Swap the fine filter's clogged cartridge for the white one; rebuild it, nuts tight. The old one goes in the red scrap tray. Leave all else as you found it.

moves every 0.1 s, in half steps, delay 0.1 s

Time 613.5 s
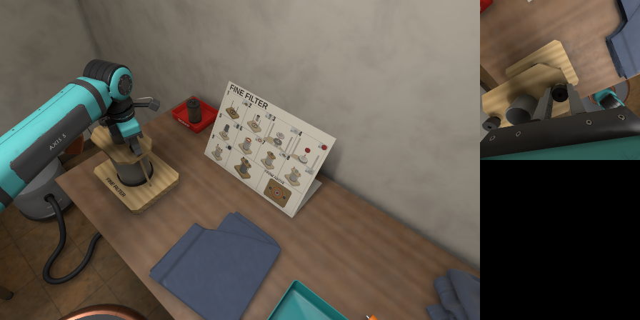C550 R427654389500600500546500411027

R501498498500630500500
R500498500500630500500
R500498500500630500500
R500498500500630500500
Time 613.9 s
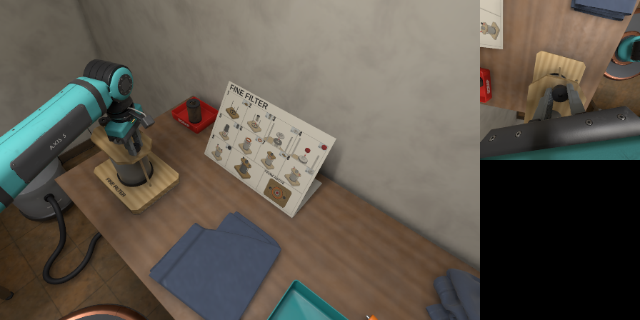C550 R427654389500600500467500406027

R500498500502630499500
R500498503501630499500
R500498503500630500500
R501498503501610498500
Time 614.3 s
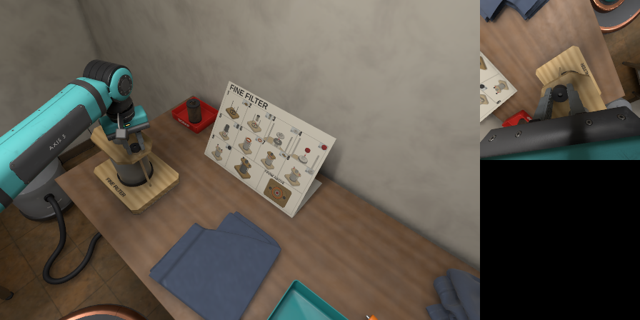C550 R427654389500600500408500460027

R502498502500568498500
hold
hold
hold
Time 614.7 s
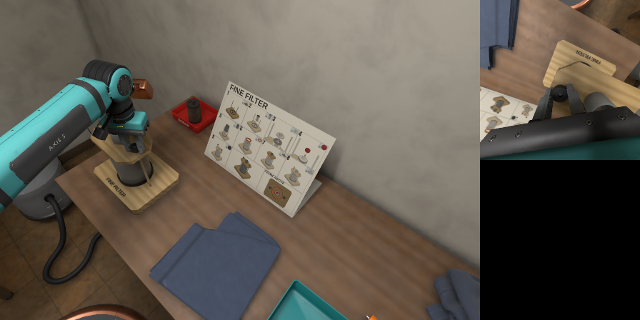C550 R426654389500600500400500509027

R502498502502536500500
R502498504500574500500
R503498504500602498500
R503498503499606498500
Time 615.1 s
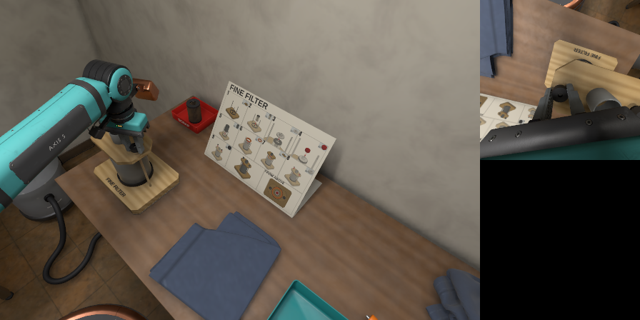C550 R426654389500600500404500528027

R504498503501608497500
R504498502502608499500
R504496501501608499500
R504496501501606498500
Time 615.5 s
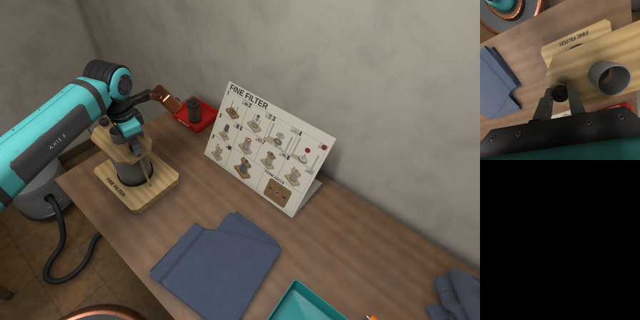C550 R426654389499600499443500582027

R506496501499608497500
R506496502499608498500
R506496501500608498500
R506496500500608498500
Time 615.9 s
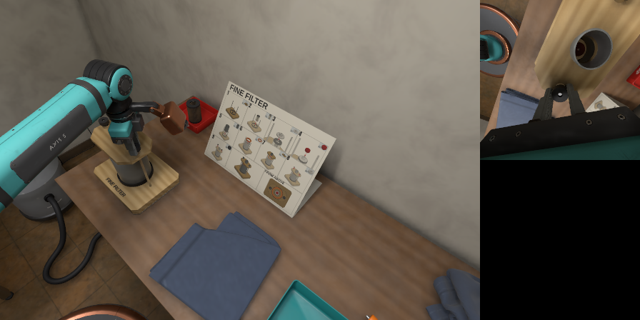C550 R426654389499600500506500600027

R506496499500608498500
R506496498499608498500
R505496497499608498500
R504496499499602499500
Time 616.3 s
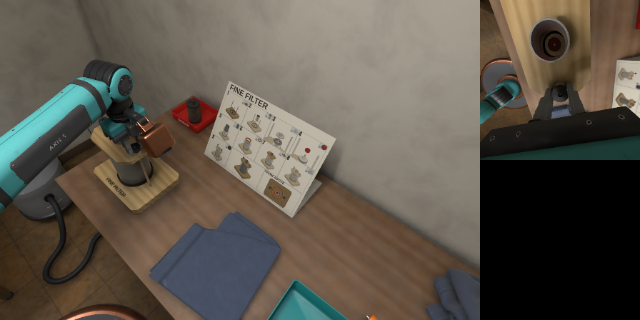C550 R426654389499600501567500574027

R504496498498572499500
hold
R503496497498510499500
hold
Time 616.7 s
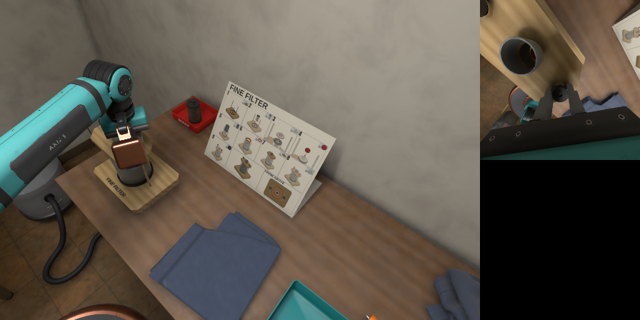C550 R426654389499600501594500535027

hold
R503496497498524499500
R503496497498546499500
R503496497498562499500
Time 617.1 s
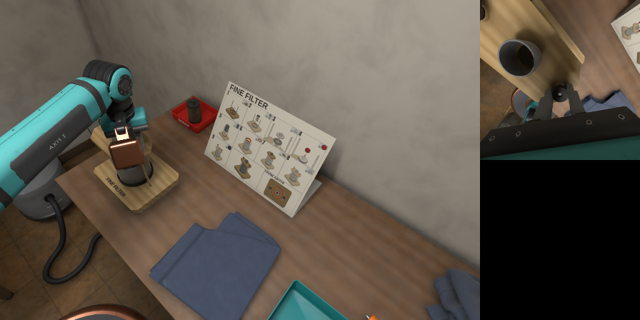C550 R426654389500600500596500528027

R503496497500560500500
R503496496500544500500
hold
hold
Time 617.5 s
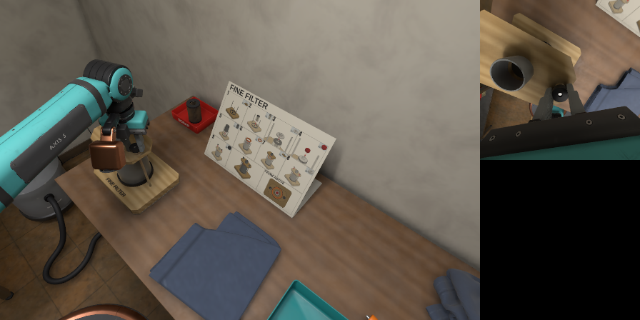C550 R426654389500600500600500497027

hold
R502496496500456500511
R502496496500408500500
R502496498500372500500
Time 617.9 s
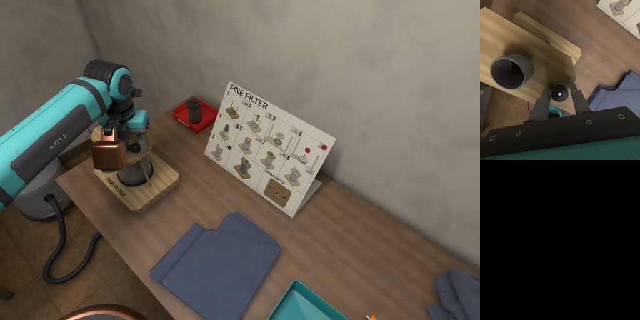C550 R427654389500600500600500509038

R500498498500366500500
R499498497501368498500
R500498497501368498500
R499498499501368499500
